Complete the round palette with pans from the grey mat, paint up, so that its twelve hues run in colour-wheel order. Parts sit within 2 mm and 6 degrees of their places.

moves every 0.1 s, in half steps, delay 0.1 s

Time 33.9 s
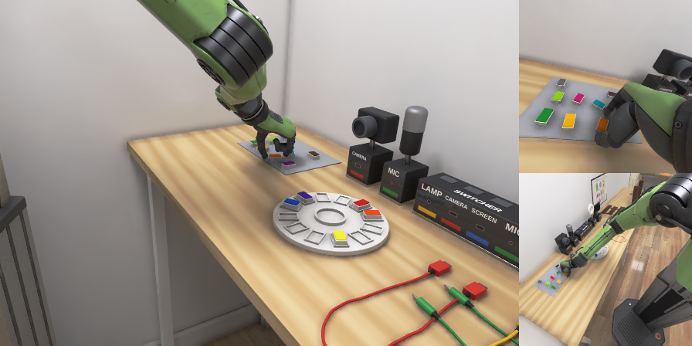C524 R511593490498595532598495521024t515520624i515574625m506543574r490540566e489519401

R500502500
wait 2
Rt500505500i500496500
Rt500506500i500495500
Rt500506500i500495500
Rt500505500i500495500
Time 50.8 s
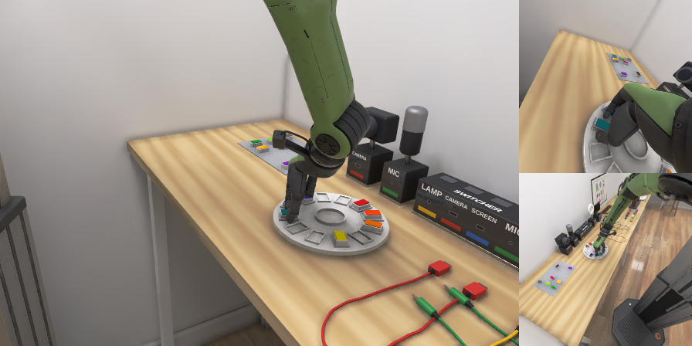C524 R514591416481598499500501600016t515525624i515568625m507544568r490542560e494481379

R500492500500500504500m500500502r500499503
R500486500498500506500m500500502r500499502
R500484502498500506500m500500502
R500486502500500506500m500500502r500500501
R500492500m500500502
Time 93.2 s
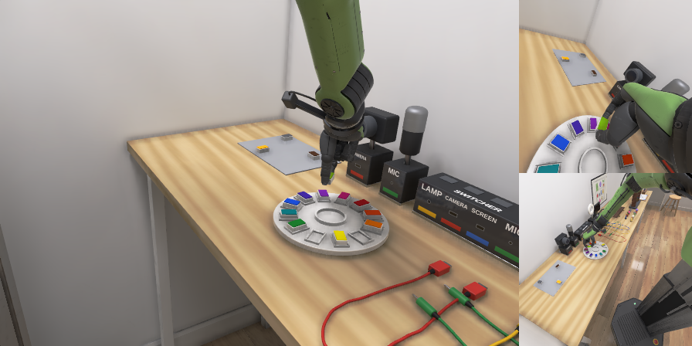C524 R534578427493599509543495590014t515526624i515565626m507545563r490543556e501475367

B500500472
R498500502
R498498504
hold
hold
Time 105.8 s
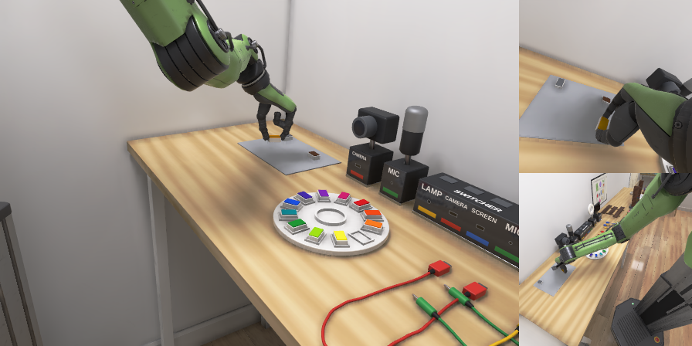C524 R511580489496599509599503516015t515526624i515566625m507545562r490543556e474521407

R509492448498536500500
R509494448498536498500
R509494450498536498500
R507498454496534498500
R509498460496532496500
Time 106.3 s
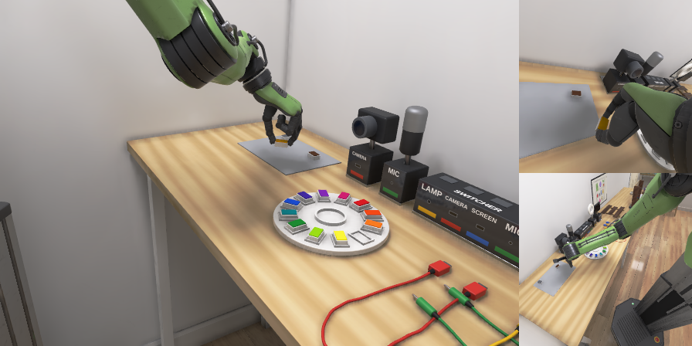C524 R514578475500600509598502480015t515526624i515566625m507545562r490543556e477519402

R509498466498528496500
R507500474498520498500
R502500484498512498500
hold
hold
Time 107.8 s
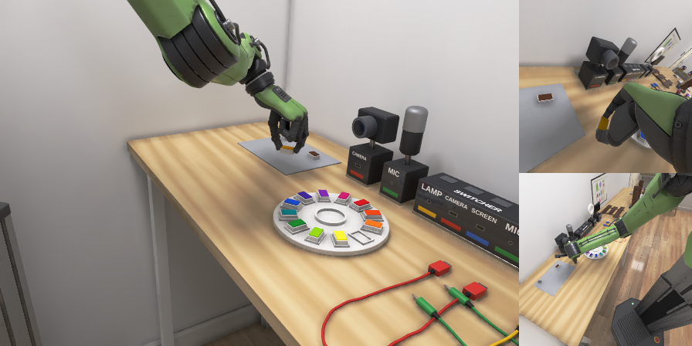C524 R517578464504600506590499457015t515526624i515566625m507545562r490543556e477519400

R500500496 B500500442
B500500435
B500500431
B500500433
B500500439
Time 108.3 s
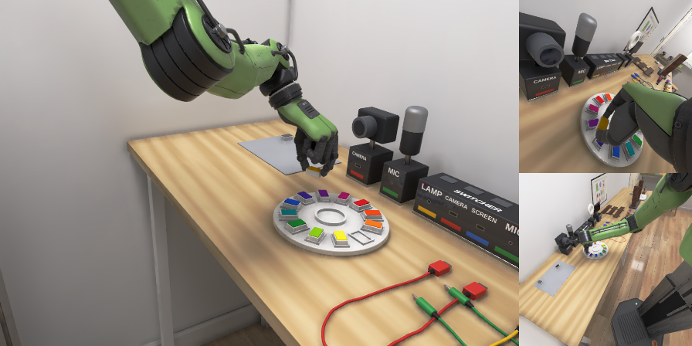C524 R529579433506600505579499438015t515526624i515566625m507545562r490543556e476519379

B500500448
B500500460
B500500475
R500498502
R500498504
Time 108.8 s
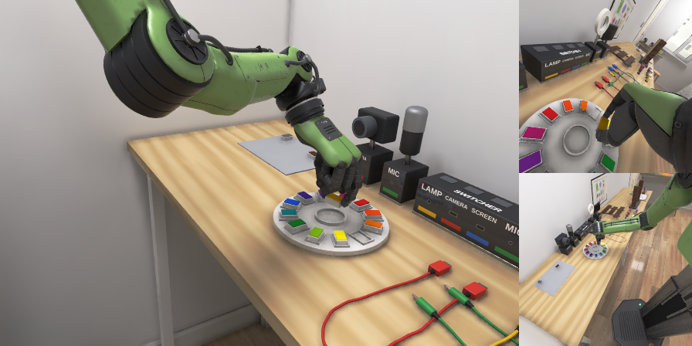C524 R533579406507600504566499425015t515526624i515565625m507545562r490543556e471519362

hold
hold
hold
hold
R508502496500504500500
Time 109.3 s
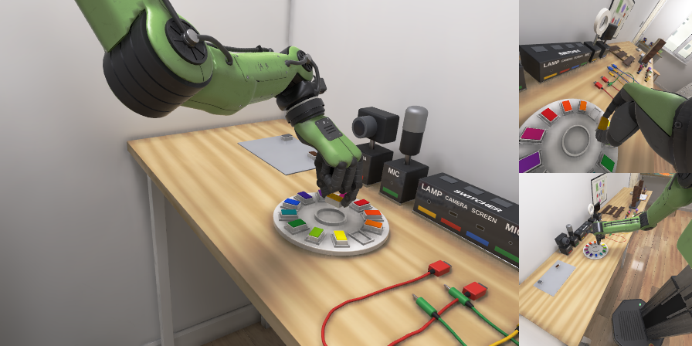C524 R533578406506600504566499425015t515526624i515565625m507545562r490543556e471519363

R518504492500508498500
R528508487500512496500
R535512479500516496500
R535520473500516496500
R531524475500516496500
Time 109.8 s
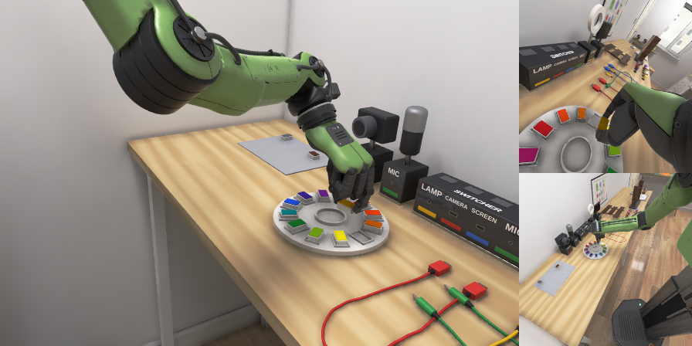C524 R538580404509600503561498421015t515526624i515565625m507545562r490543556e473518365

R520526480502512498500
R510524490
R502514496
R498504500500500500500
hold
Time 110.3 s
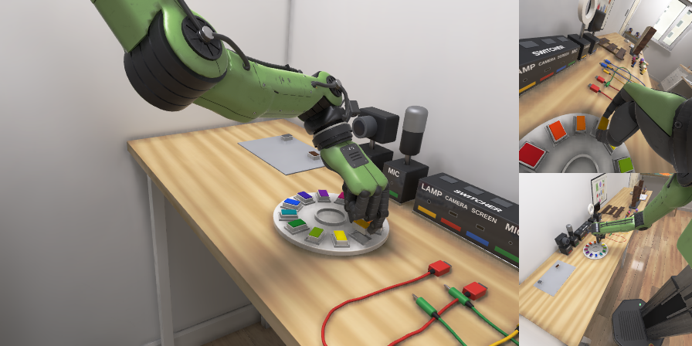C524 R544587399510599504552498415015t515526624i515565625m507545562r490543556e475518368

hold
R502508500500498500500
R502516500502496502500
R500516500
R500510500502500500500
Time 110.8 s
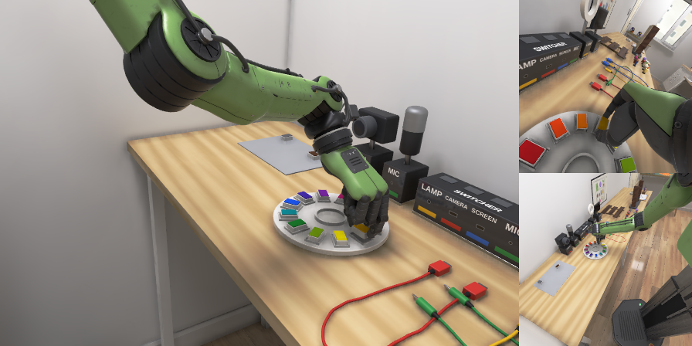C524 R544589399509599505554499416015t515526624i515565625m507545562r490543556e475519369

R500506500
R498506500
hold
hold
hold
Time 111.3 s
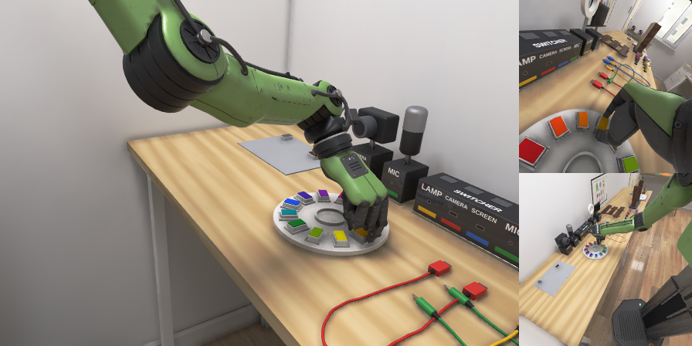C524 R544591399509599506554500416015t515526624i515565625m507545562r490543556e474519369

Rt500507499i501493499
Rt499500500i500499500
Rt500499500i500501500
R500500502500500500500t500497500i500503500
Rt500497500i500504500
Rt500497500
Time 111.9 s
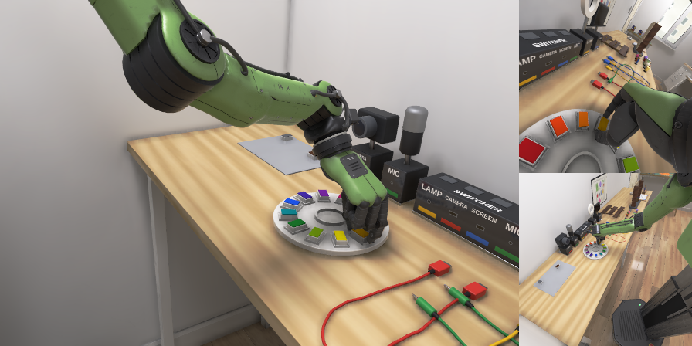C524 R544591399509599506554500416017t515524624i515567625m507545562r490543556e474519369

Ri500503500m500499504r500498504
Ri500503500m500498507r500499505
Rm500499508r500499505
Rm500500507r500499505
R500496500r500499505
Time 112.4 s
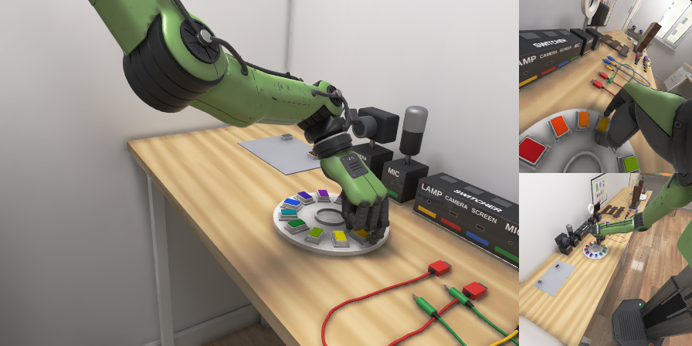C524 R544591399509599506554500416022t515521624i515573625m507544569r490542560e474519370

R500488500498500500500r500499504
R500484500498500498500m500500502
R500486500498500498500
R500490500
R500494500
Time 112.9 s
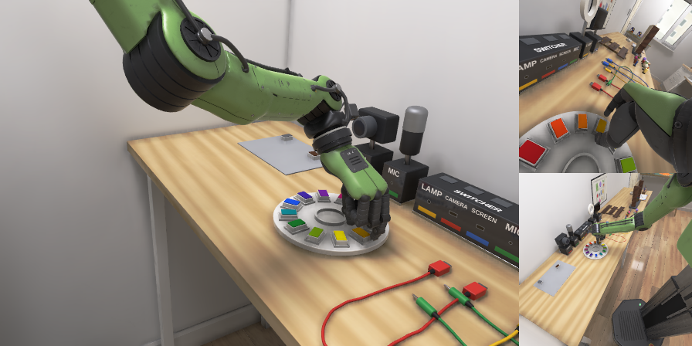C524 R544588399510599505554499416023t515521624i515573625m507544574r490540566e475519369

hold
hold
R500484500498500500500t500496500i500504500
R498464502496502498500t500487500i500512500
R490448504494502496500t500480500i500520500
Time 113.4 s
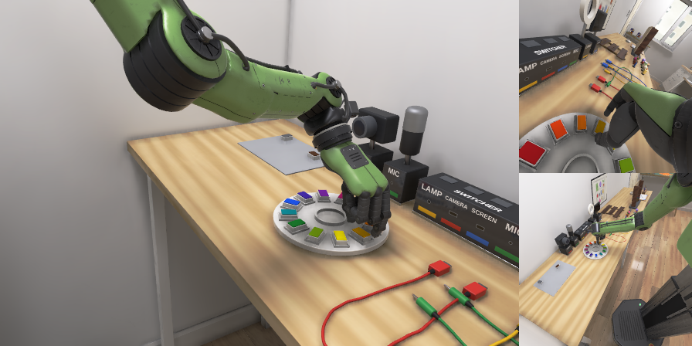C524 R544586399510599504554497416024t515520624i515574625m507544574r490540566e475518368

R478438505494502496500t500479501i500521500
R464438505494502496500t500479498i500520498
R450444503494500498500t500487498
R440454503
R438464500498500500500
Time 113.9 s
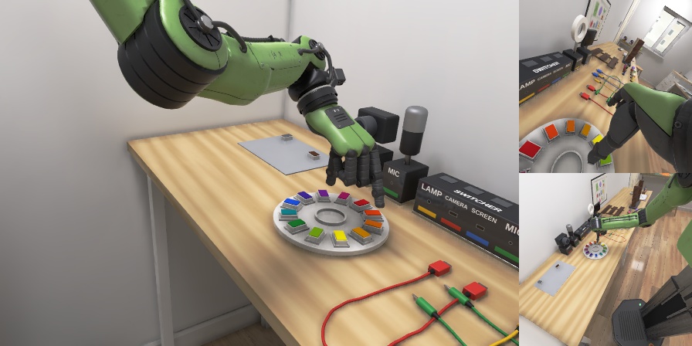C524 R536570400514599498552491415069t515490624i515604624m507544574r490540566e475516361

R446474499
R458482499
R476492499
hold
hold
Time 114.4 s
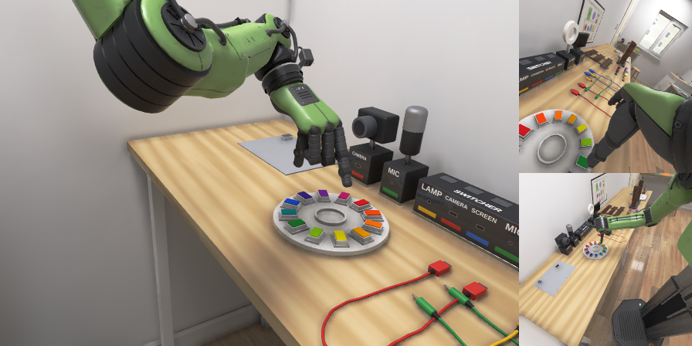C524 R524564400515599497552490415071t515488623i515605624m507544574r490540566e472515356

hold
hold
R500498500
hold
hold
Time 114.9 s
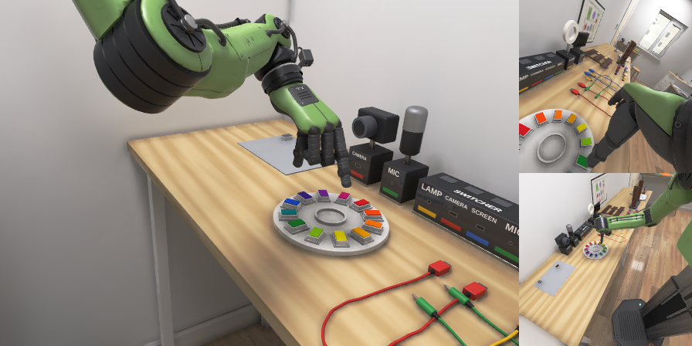C524 R524564400515599497552490415071t515488623i515605624m507544574r490540566e472515356

hold
R500500500500500500500
hold
hold
hold
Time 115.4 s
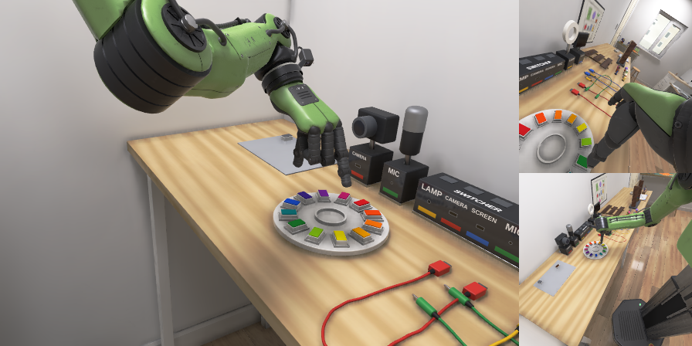C524 R524564400515599497552490415071t515488623i515605624m507544574r490540566e472515356

done
